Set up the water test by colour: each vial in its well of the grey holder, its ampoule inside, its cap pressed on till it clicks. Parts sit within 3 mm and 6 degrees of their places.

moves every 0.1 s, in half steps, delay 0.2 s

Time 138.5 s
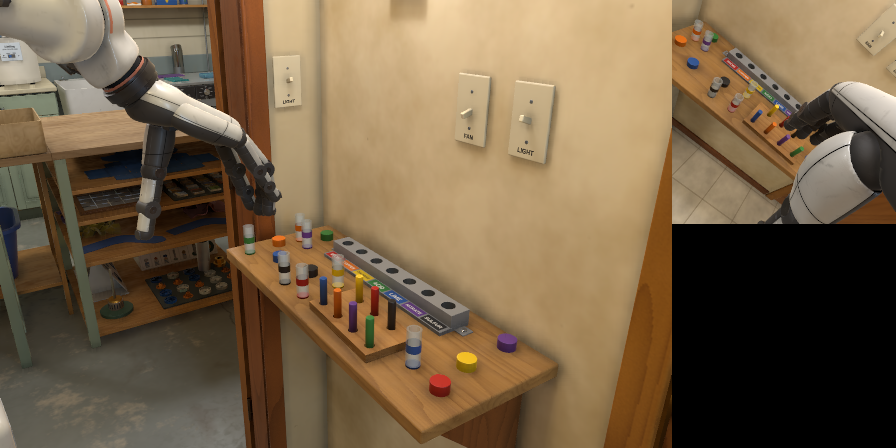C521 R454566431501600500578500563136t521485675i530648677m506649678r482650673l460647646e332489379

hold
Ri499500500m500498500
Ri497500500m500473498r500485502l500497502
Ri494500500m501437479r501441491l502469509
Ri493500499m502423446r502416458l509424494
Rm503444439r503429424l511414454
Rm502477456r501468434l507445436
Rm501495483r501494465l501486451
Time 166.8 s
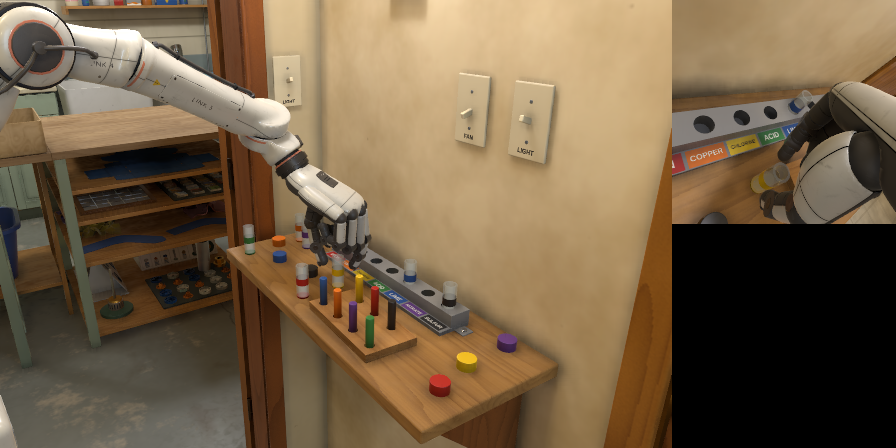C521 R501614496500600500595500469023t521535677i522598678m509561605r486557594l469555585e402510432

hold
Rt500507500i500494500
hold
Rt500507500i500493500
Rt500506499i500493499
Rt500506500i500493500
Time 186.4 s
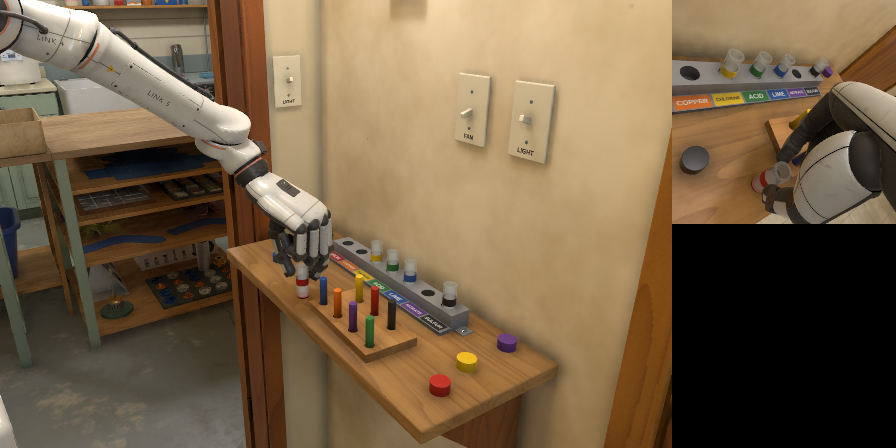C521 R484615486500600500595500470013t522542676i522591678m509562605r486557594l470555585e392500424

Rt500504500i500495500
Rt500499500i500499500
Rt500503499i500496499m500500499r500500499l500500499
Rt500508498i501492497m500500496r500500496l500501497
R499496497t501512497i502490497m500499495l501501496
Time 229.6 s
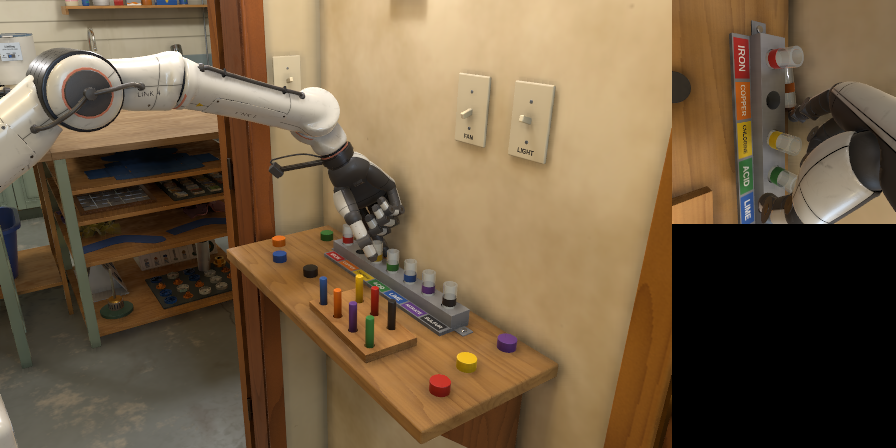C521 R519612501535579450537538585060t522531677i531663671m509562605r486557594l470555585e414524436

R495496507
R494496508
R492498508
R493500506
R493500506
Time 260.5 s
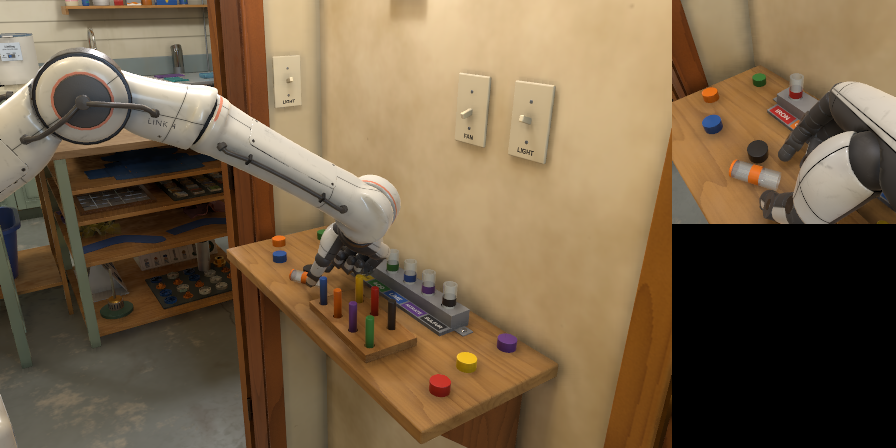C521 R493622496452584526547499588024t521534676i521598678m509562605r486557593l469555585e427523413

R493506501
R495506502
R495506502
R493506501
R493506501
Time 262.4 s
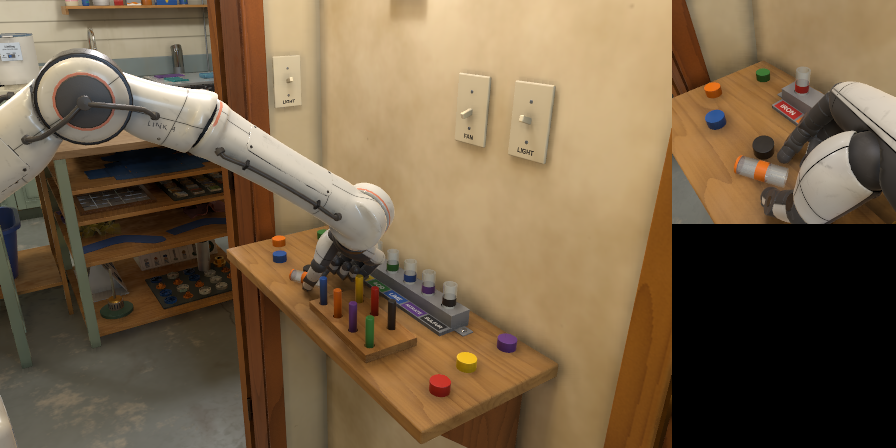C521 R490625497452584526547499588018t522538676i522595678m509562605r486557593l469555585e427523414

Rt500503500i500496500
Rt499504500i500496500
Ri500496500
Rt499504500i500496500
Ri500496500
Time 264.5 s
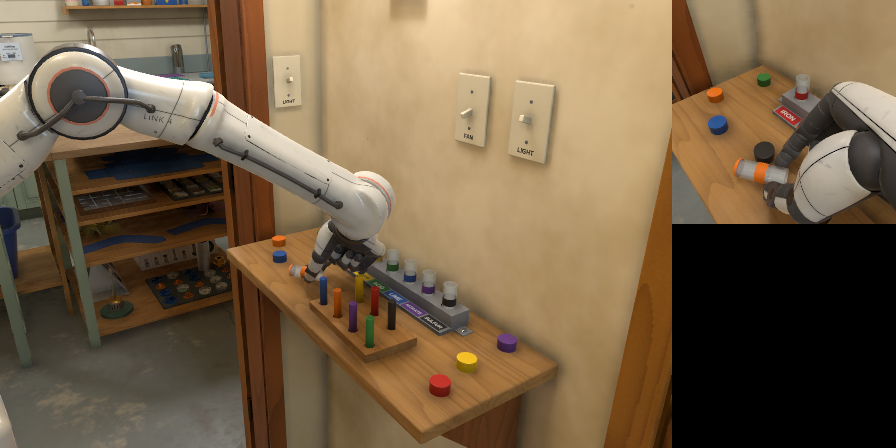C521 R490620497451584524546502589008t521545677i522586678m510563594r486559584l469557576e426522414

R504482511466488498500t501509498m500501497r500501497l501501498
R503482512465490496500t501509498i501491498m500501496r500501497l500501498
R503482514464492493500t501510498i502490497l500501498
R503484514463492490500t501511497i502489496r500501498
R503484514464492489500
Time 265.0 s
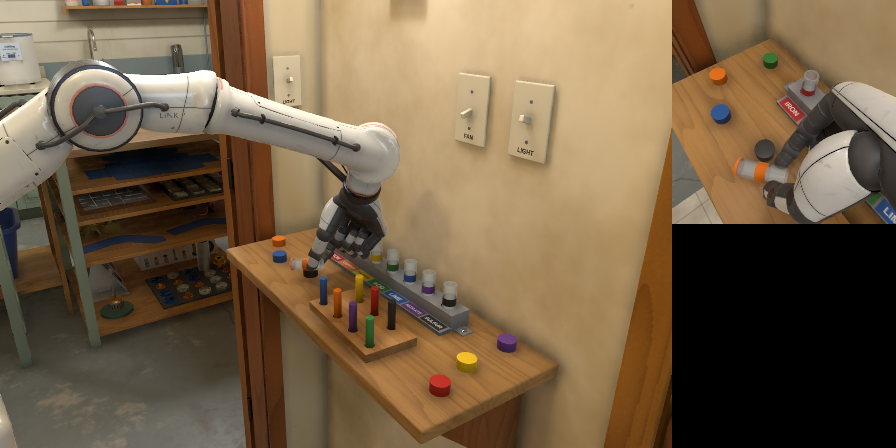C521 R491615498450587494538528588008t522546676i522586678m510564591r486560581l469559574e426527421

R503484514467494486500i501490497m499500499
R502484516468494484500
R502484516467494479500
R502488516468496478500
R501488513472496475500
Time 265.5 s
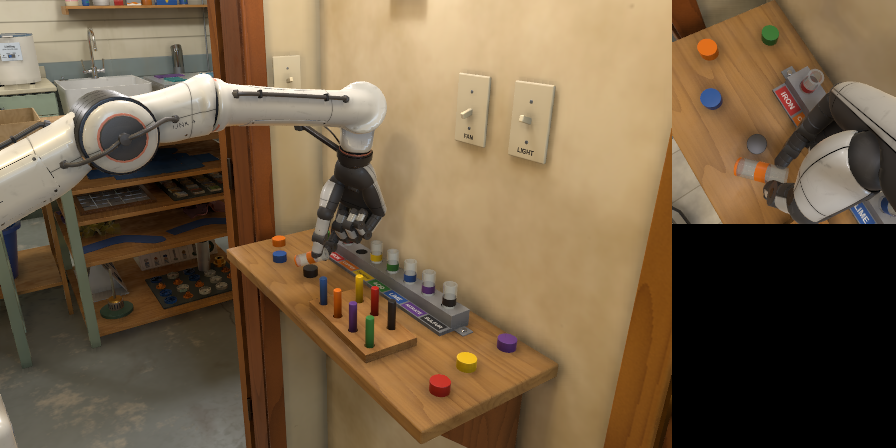C521 R494611501462585464540550577007t522546676i522586678m509564589r486561580l469559573e426538433

R501490513474496474500
R503486514475496472500
R503488514479496469500
R503490514481496468500
R503488514485494465500
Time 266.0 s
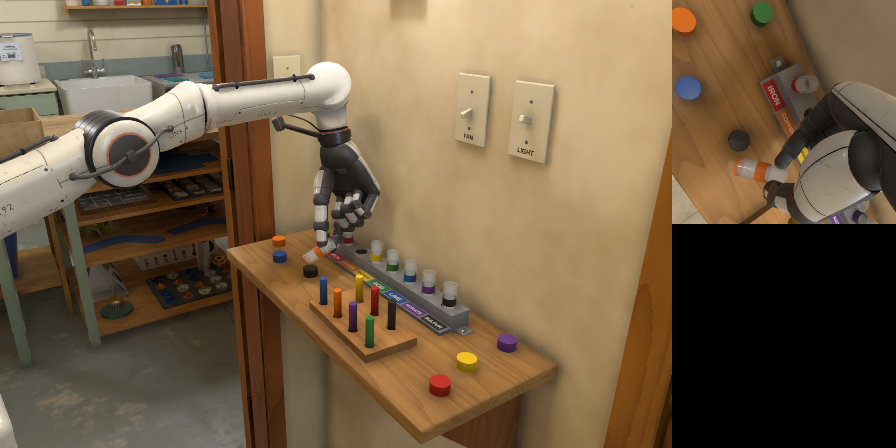C521 R496608504483580443552556564007t522546676i522586678m509564589r486561580l469559573e421547444

R504490515487494464500
R504488515490494463500
R506488516492492462500
R508490517494492463500
R508490517498492464500
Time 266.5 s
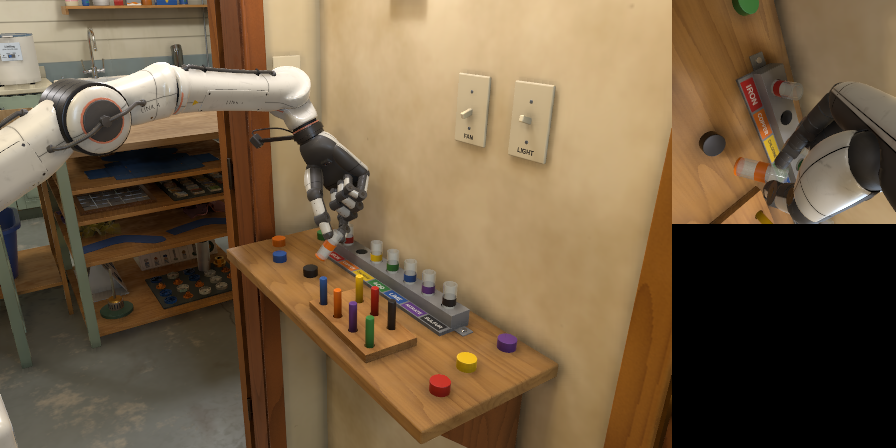C521 R499605508511573433567545559007t522546676i522586678m509564589r486561580l469559573e410536448

R510490517501490463500
R514488519501488463500
R517490522502488464500
R519494526506488466500
R524498530507488468500
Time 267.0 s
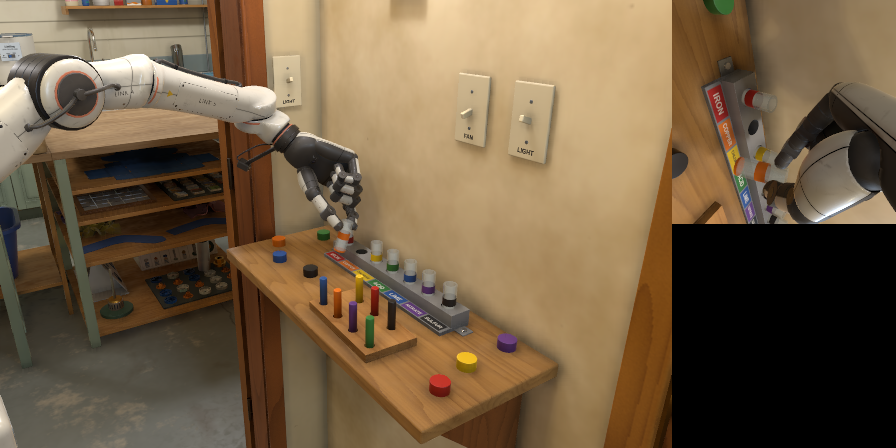C521 R504601514539564434574521564007t522546676i522586678m509564589r486561580l469559573e402527449

R528504532507488475500
R524514526503492484500
R514518513501496492500
R506516502
R502504496501498498500t501509498
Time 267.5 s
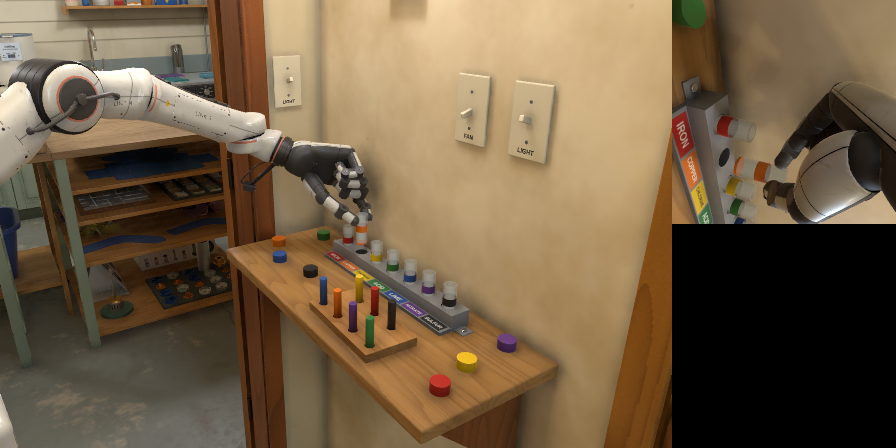C521 R512602522558556440571502571007t522546676i522586678m509564589r486561580l469559573e400529451

Rt501506499i501493498l500500499
Rt501504499i501495499m500500501r500500501l501500501
Rm500499503r500500502l501499502
Rr500499502
Rm500499503r500499502l501499502
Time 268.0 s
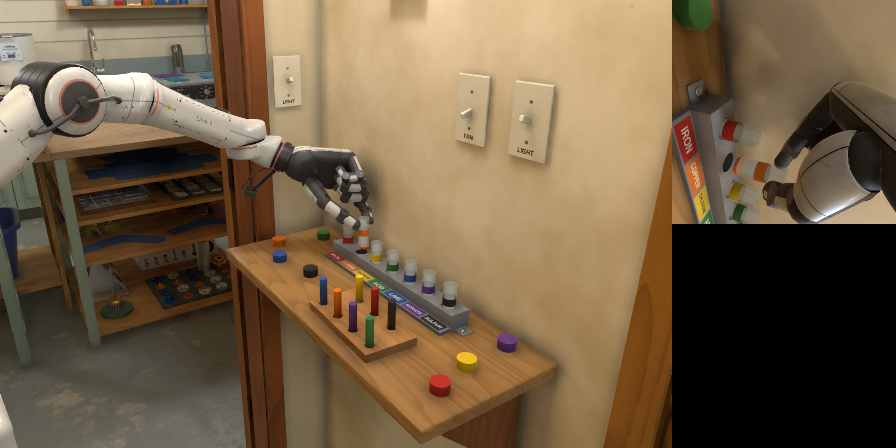C521 R512604523559555441570501571008t522545677i522586678m509564590r486561580l469559573e401530452

R502498494
hold
hold
hold
R497500497504500502500
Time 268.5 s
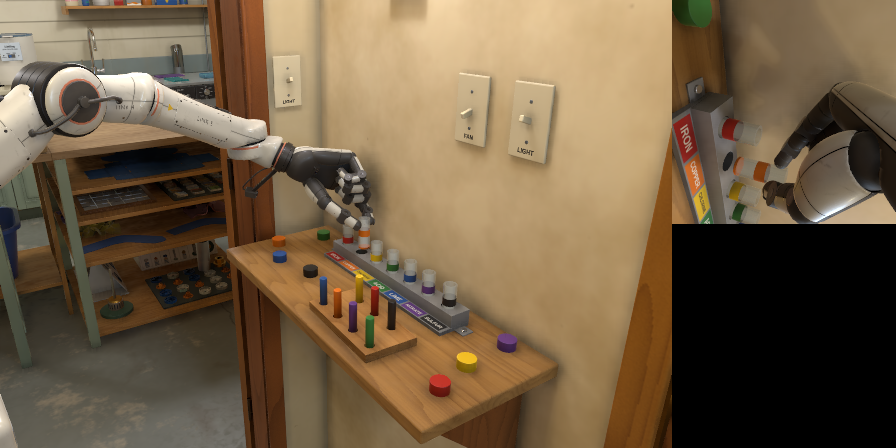C521 R513604522559555441570501571007t522546676i523586678m509562593r486560583l469558575e401530452

R497502497505500504500
R497504497507500505500
R496504498
R496502498504500502500
hold
hold
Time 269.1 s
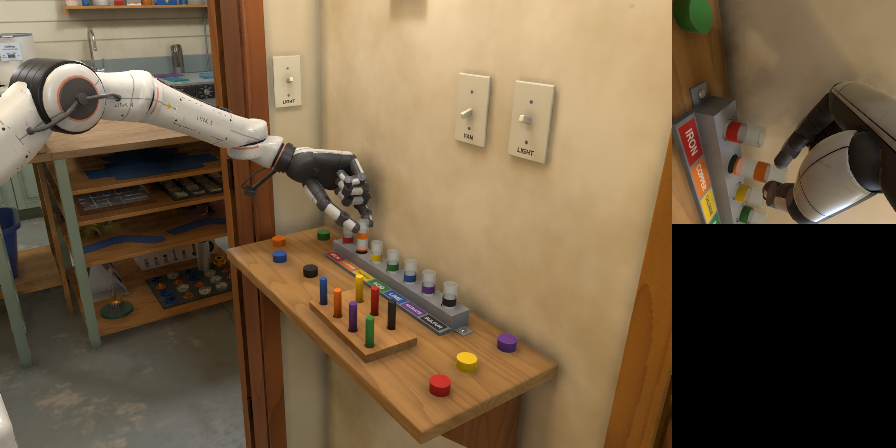C521 R512605522558559443570500571007t522546676i523586678m509562593r486560583l469558575e401529451

hold
R499500497
R499502497
R499504497
R501502498
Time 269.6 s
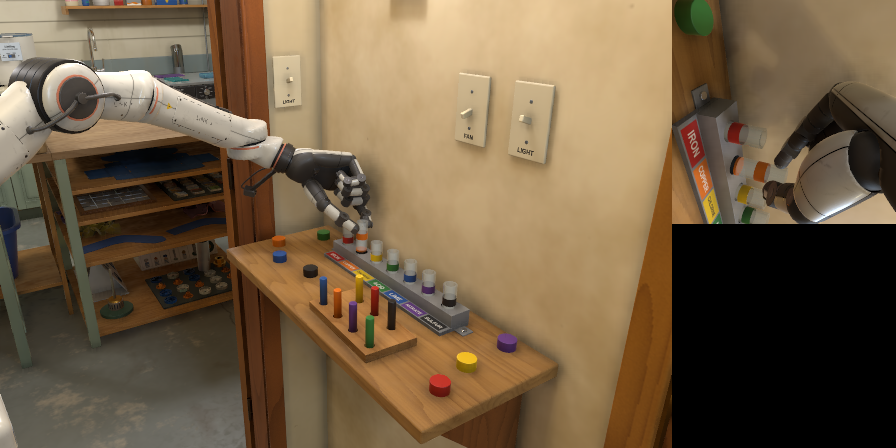C521 R512606522557560444570500571007t522546676i523586678m509562593r486560583l469558575e401528451

R501502498
hold
R500502496
R499502497
R499504497
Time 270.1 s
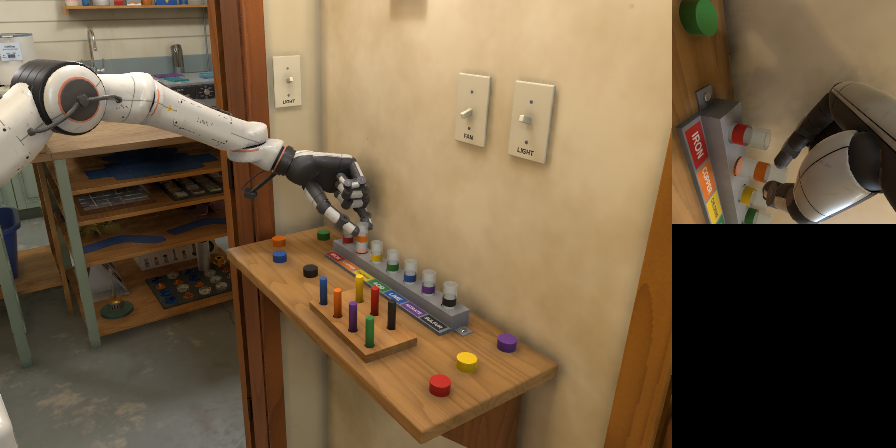C521 R512607523557560444570500571007t522546676i523586678m509562593r486560583l469558575e401529451

R499504497
R499508497
R499510497
R499510497
R499508497
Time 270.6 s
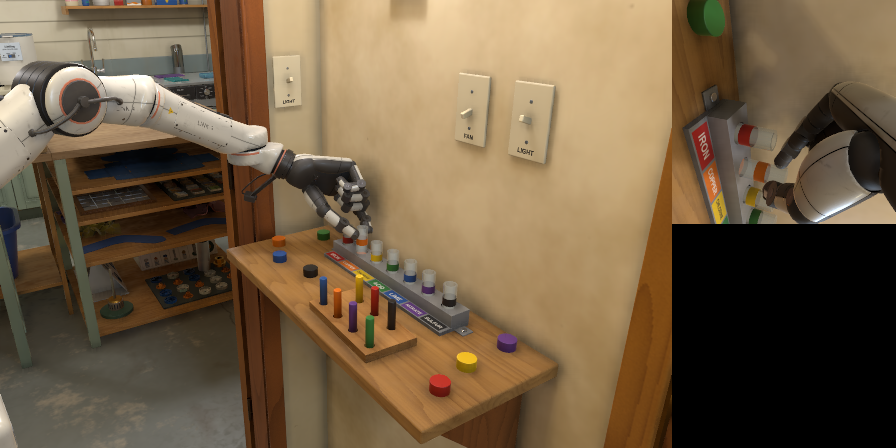C521 R512609522557560444570500571007t522546676i523586678m509562593r486560583l469558575e401530451

R501508498
R501508498
R500506496
R500504496
hold
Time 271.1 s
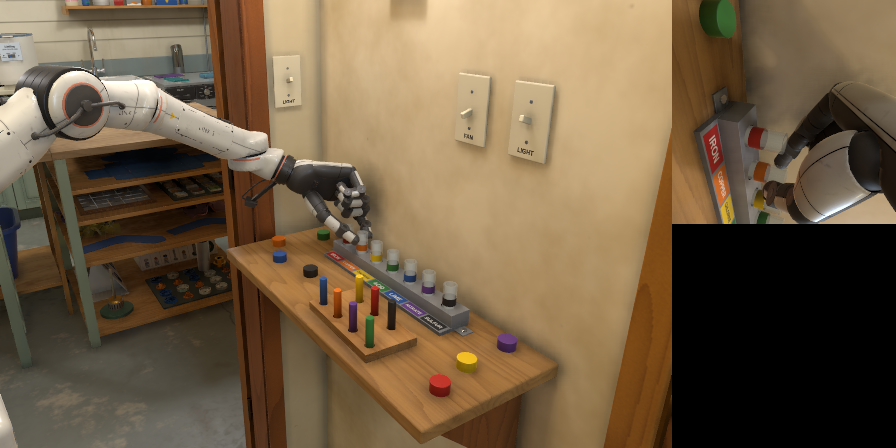C521 R512612523557560444570500571007t522546676i523586678m509562593r486560583l469558575e402531452

R499502497
R499498497
hold
hold
hold
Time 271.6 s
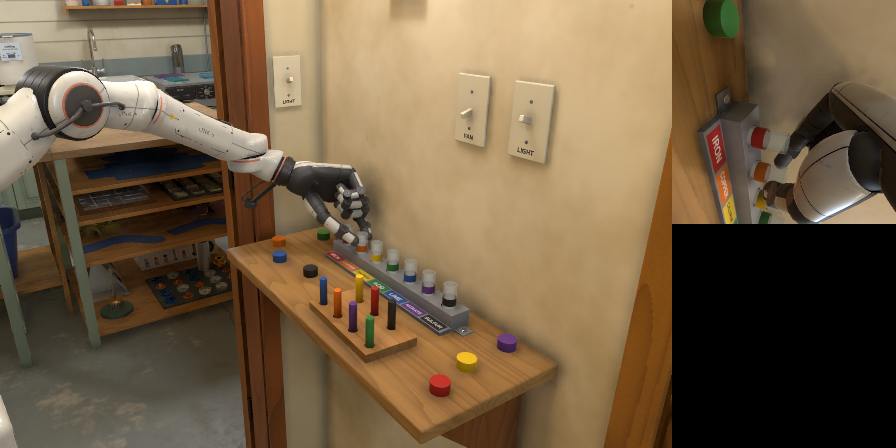C521 R512613523557559444570500571007t522546676i522586678m509562593r486560583l469558575e402531452

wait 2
Rt501503500i500496499
R501500498t500501500i500499500
Rt500499500i500501500
Rt500499500i500502500
R500496496t500498500i500502500
R500492496t500497500i499503500
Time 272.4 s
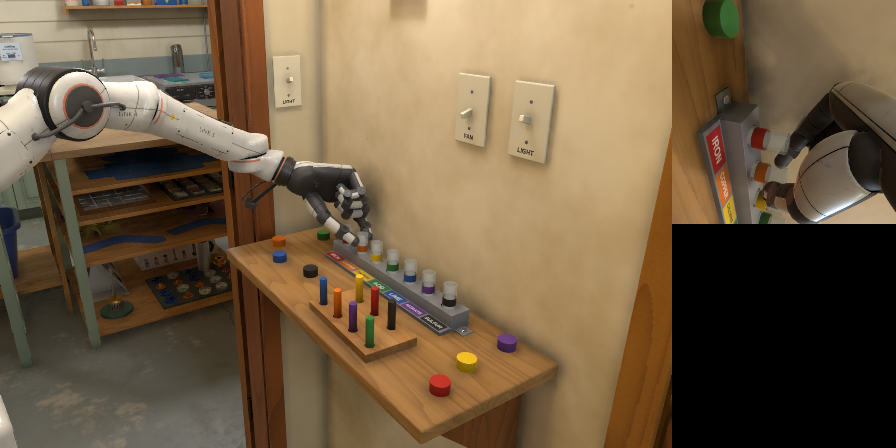C521 R512613523557560444570500571008t522545677i522587679m509562593r486560583l469558575e402532452

R499482497t500493500i499507500m500500503r500499503l500499502
R499472497i499508500m500499507r500498506l501497504
R500456496504502502500m500499507r500498506l501497504
R501446487508504506500t500498500m500500507r500499507l501498504
R501444468516510509500m500499504r500500503
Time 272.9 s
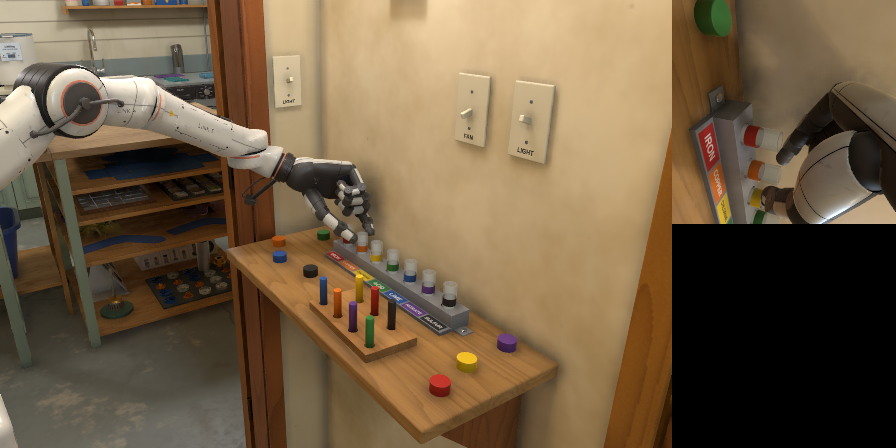C521 R512610522558559444570500571018t522538677i522594678m509562596r486558586l469556577e401530451

R501454448523516512500m500500503r500500503l500500503
R503466438526518516500m500500503r500500502
R503474436526518516500l500500502
R502484440526518516500l500501502
R503488442526518516500
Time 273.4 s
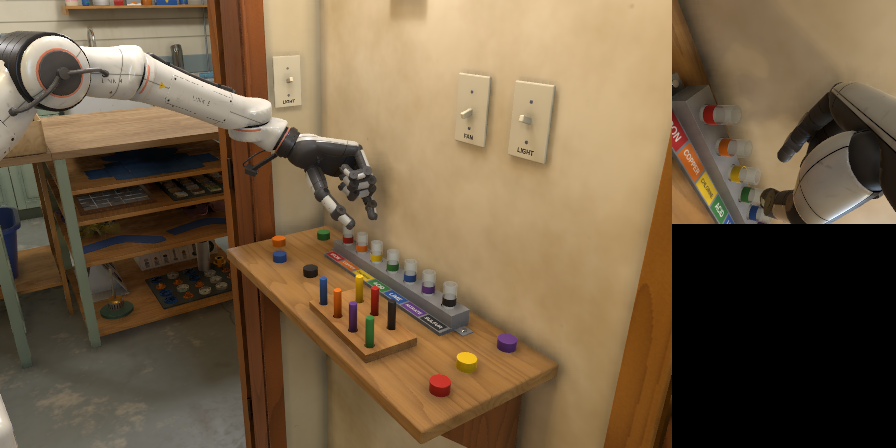C521 R511598513546573449577495563021t521536677i522597679m509561604r486557592l470554582e400518442

R503492442526518516500
R503494442526518516500
R501494442526518516500
R501494442526516516500
R502498440526518516500
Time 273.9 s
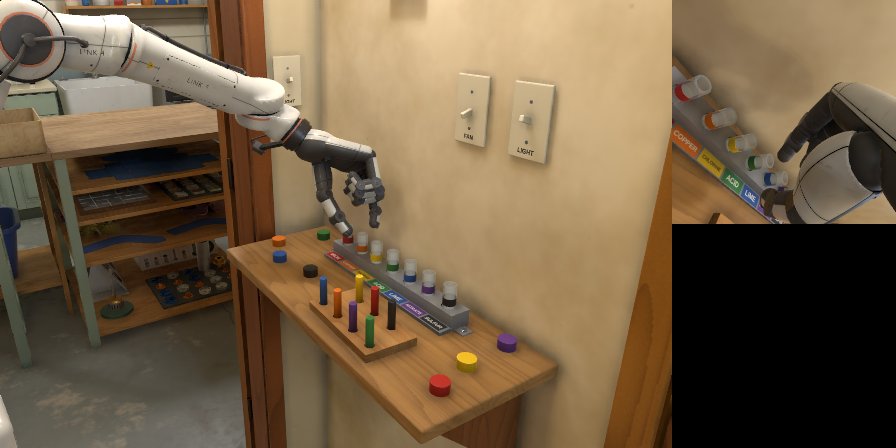C521 R511597500529588462586493550021t521536677i522597679m509561605r486557593l469555584e399507430

R503500438526518516500
R501506437526516516500
R501510437526516516500
R500518444522516514500
R500524454518512510500
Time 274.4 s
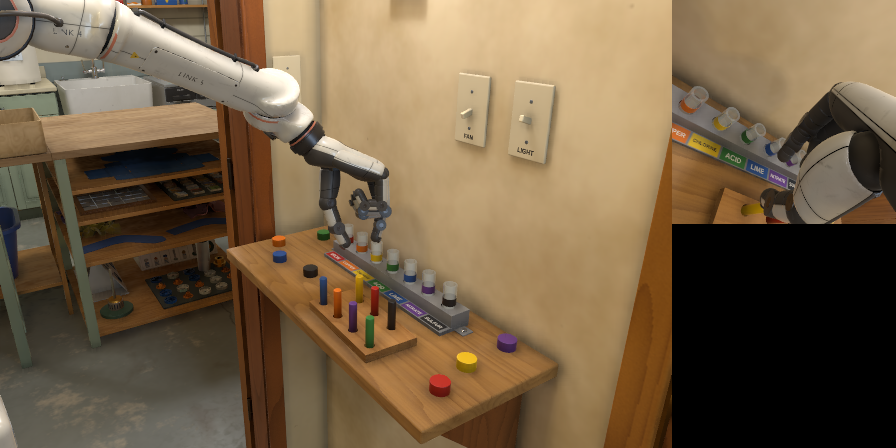C521 R511598484510598485594495532021t521536677i522597679m509561605r486557593l469555584e398500417

R499524471510508507500
R500518485507506505500
R500508496
hold
hold
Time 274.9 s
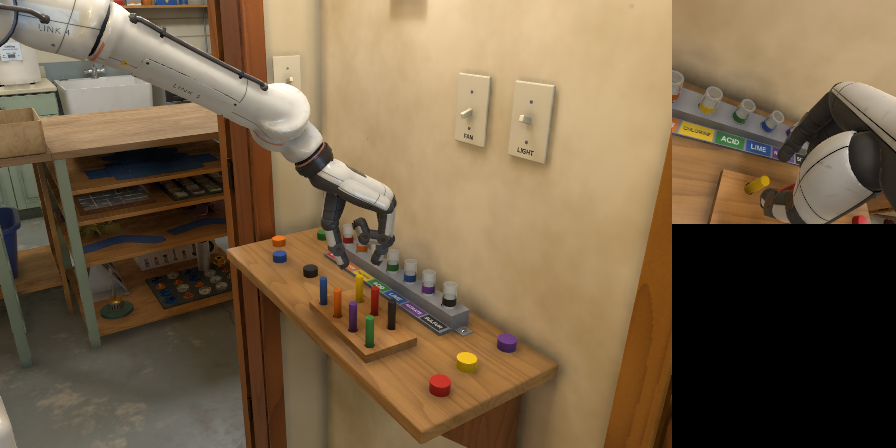C521 R511604475501600499598500522021t521536677i522597679m509561605r486557593l469555584e399498412

R498498499
hold
R497500501
hold
hold
hold
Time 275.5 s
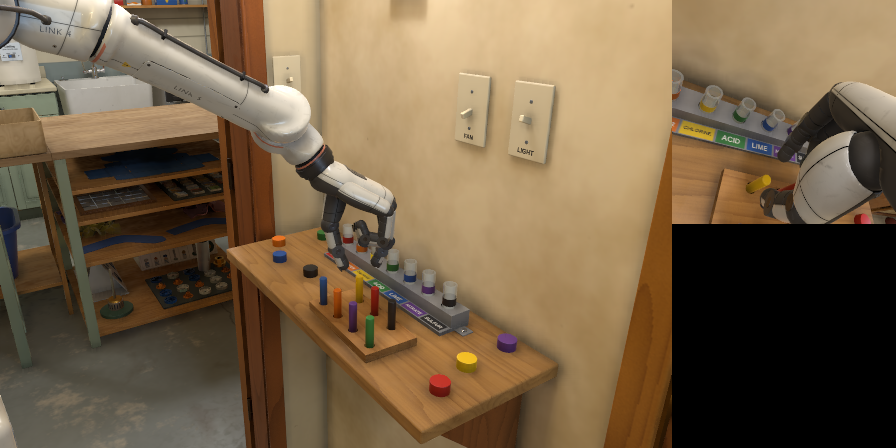C521 R510604475500600499598500522021t521536677i522597679m509561605r486557593l469555584e399498412

R498508499
R498520499
R496530498
R498528499
R498522499
R498514499
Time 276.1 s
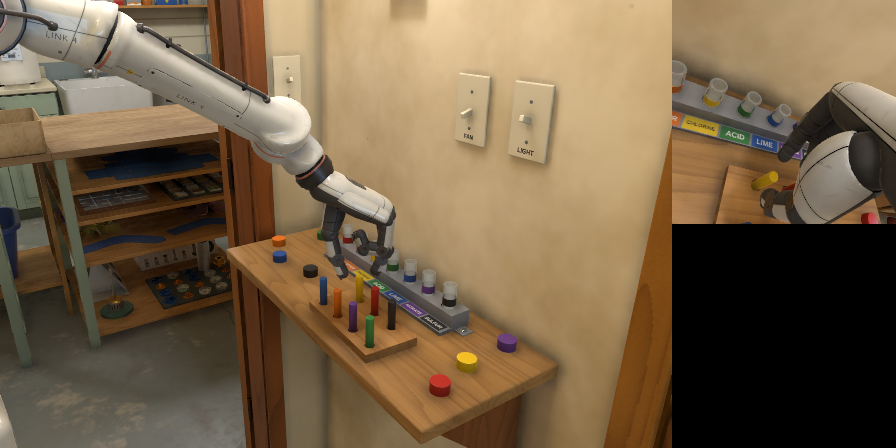C521 R510609475500600499598500522021t521536677i522597679m509561605r486557593l469555584e400499413

hold
hold
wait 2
Rt500503500i500495500
Rt500506500i500493500
Ri500493500
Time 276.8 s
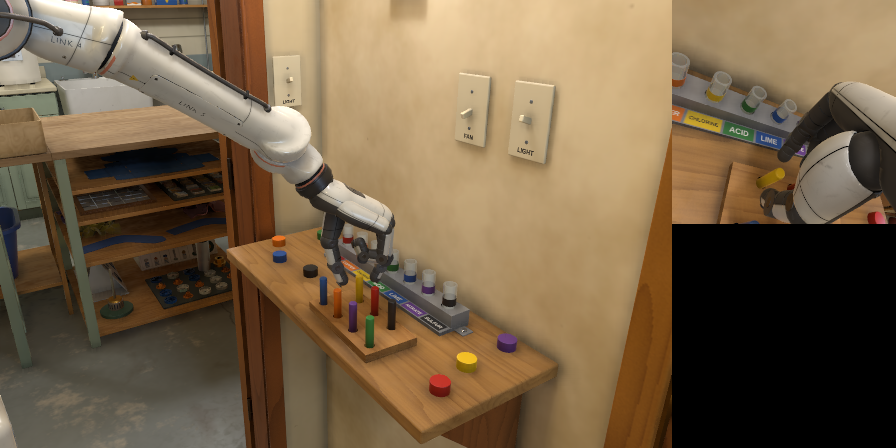C521 R510612475500600499598500522021t521536677i522597679m509561605r486557593l469555584e401500413

Rt500505500i501492500
Rt500504500i501492500
Rt500504500i501492500
Rt500505500i501492500
Rt499505500i500493500
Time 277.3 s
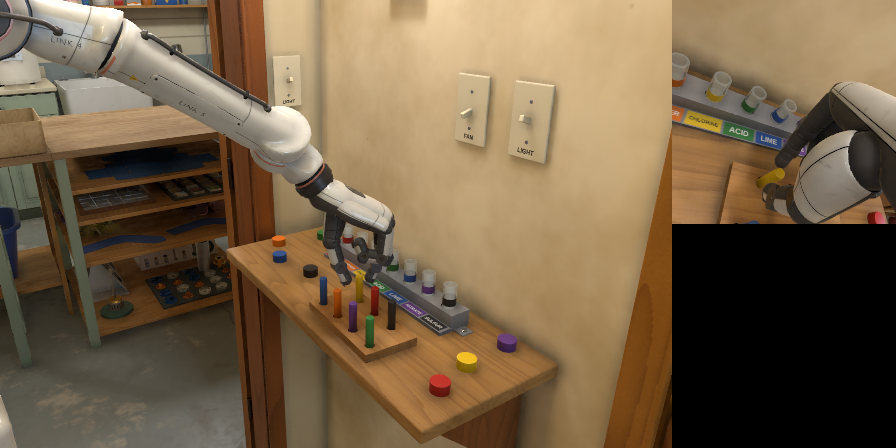C521 R510612475500600499598500522009t522544677i522586679m509561605r486557593l469555584e401500413

Rt500505500i501492499
Rt500502499i500495498
Rt501506498i501492497m500500498r499500498l501500498
Rt501511496i501490496m500499495r500500496l501501496
Rr500500496
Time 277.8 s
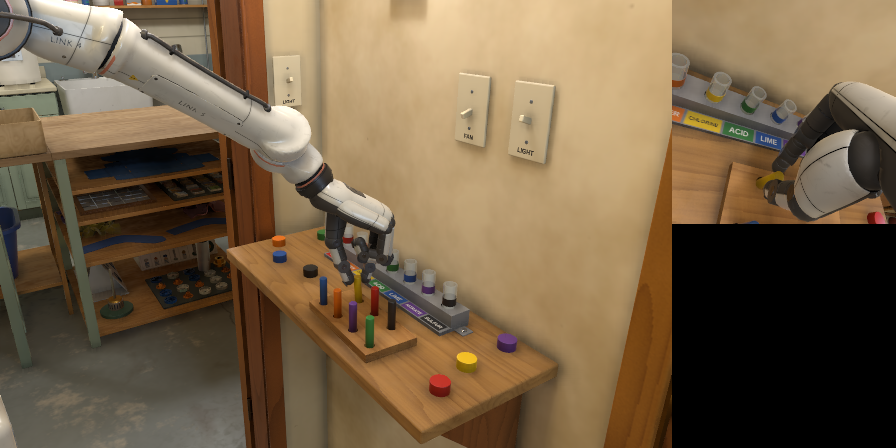C521 R510612475500600499598500522002t521547677i523579679m509561605r486557593l469555584e401500413

R499486497t501512497i502489497m500500495r500500496l501501496
R500472500t501511497m500500495r500500496l501501497
R502452510501506498500i502488496r500500496l501501497
R506438522500514500500m500500496r500501496l500501497
R510432543500522500500m500500496r500501496l500501497
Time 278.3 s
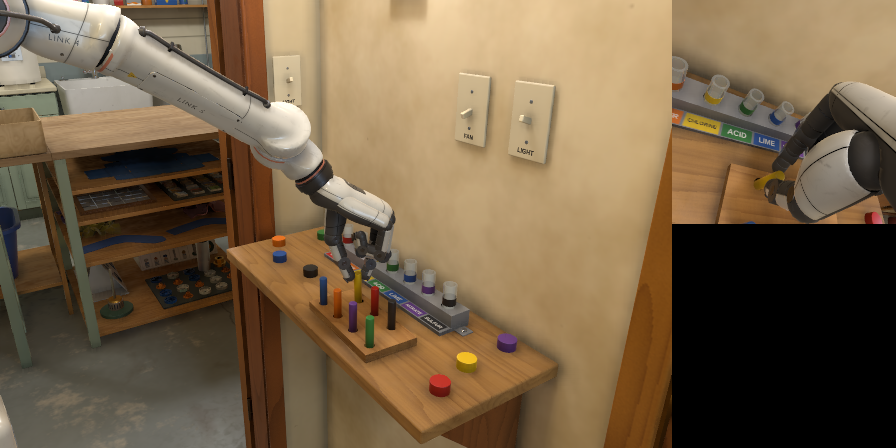C521 R510609475501600499598500522000t521549676i523578679m509561598r486557588l470557579e401499413

R515438561500530500500
R519448573498534499500t502510497m500501496r499501496l500501497
R520456574498534499500
R519466571500530500500
R518474569500526500500m500502498r500502499l500501499
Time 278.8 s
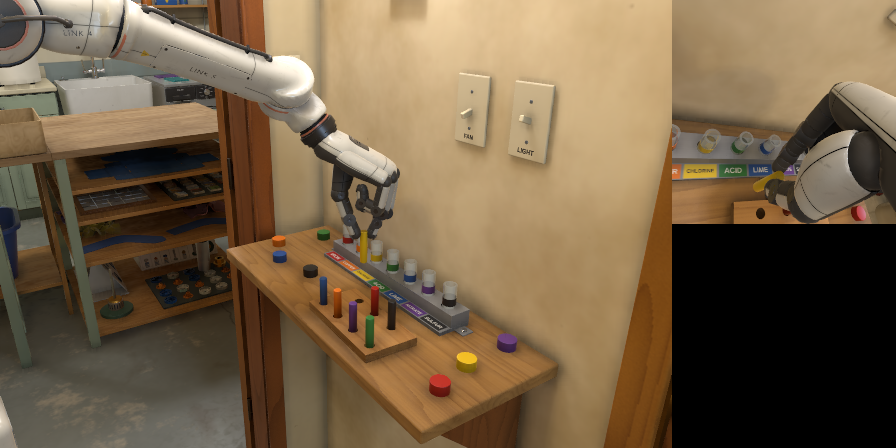C521 R514593488501600500600499499000t521548676i523578679m509561593r486558582l470558575e402503420

R518486564498524499500
R516500559498520499500
R510512542500514500500
R504518521500508500500
R502512505
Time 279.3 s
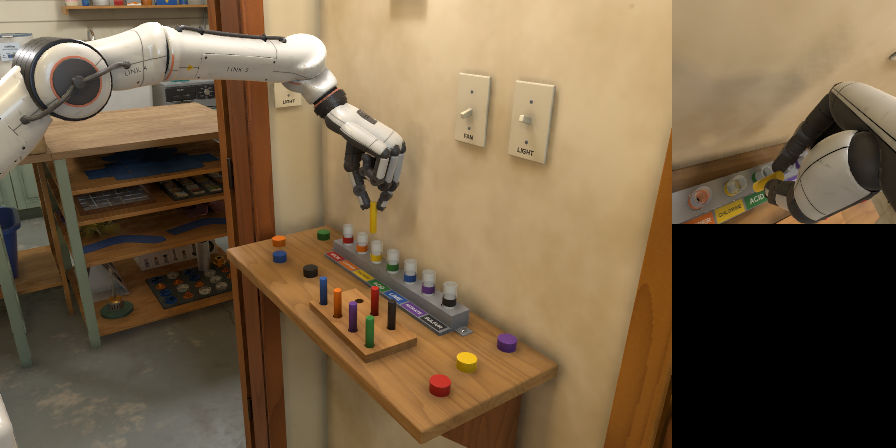C521 R519588506500600499597500474002t521548676i523578679m509564590r486560580l469560573e412523438

hold
hold
R499500497
hold
R502504496
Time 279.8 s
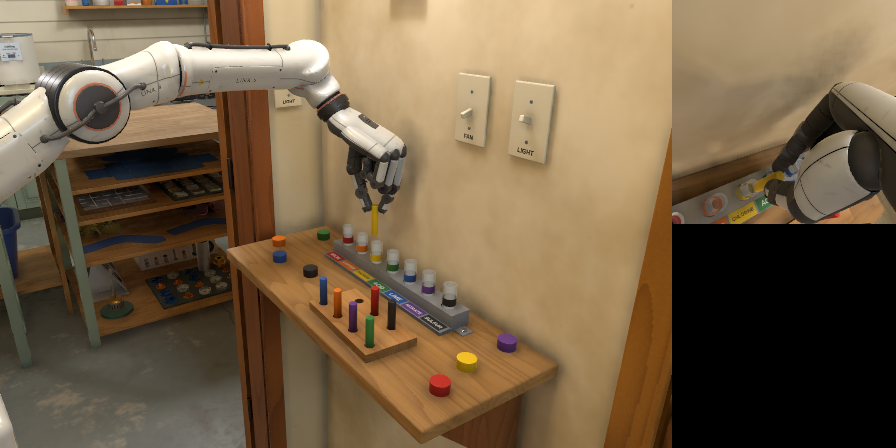C521 R520591509500600499596500470002t521548676i523578679m509564590r486560580l469560573e413530441

R504510495502500501500
R506516496
R504518495501500503500
R502524496
R502528496
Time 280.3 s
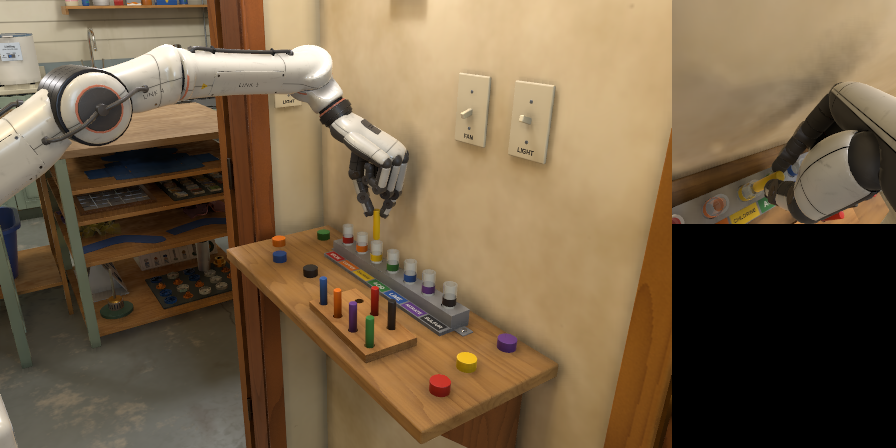C521 R521593509500600500596500470002t521548676i523578679m509564590r486560580l469560573e414530441

R499530497
R499532497
R498530499
R498526499
R499518497
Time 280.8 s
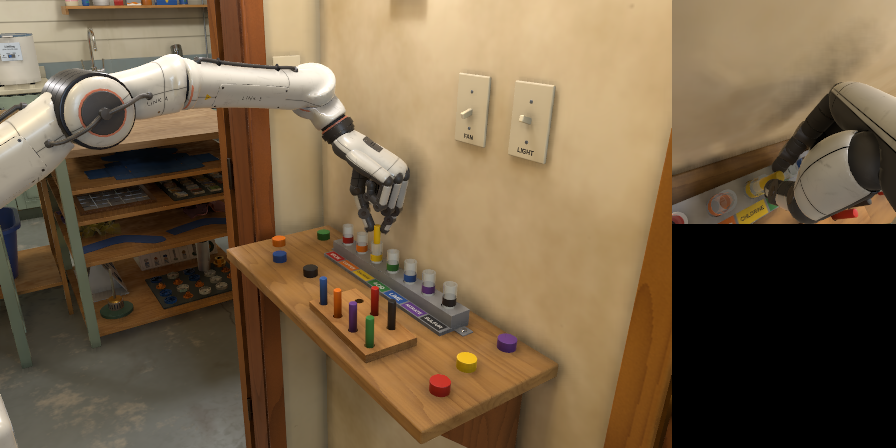C521 R521602509498600500596501470002t521548676i523578679m509564590r486560580l469560573e415532441

R499512497
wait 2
R499498497
hold
Rt503511498i502489497r499501499
R500498496
